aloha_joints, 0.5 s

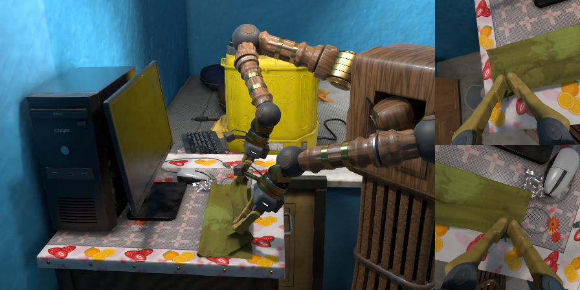R joints 125 53 31 132 -120 -65 123, 400 -329 59, 31 -26 -91, -65 -76 0, 1. L joints 91 1 71 72 73 41 -139, 576 -121 60, 43 -40 -81, -68 -74 0, 1. Torso joints 323. Camera 1169 595 645, -56 -74 -37, -79 61 -4
[1.589, 0.023, 1.232, 1.260, 1.269, 0.722, -2.428, 0.01, 2.188, 0.933, 0.536, 2.298, -2.091, -1.138, 2.144, 0.01, 0.323]

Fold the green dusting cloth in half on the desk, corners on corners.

[1.589, 0.023, 1.232, 1.260, 1.268, 0.722, -2.428, 0.00, 2.188, 0.933, 0.536, 2.298, -2.091, -1.138, 2.144, 0.00, 0.323]
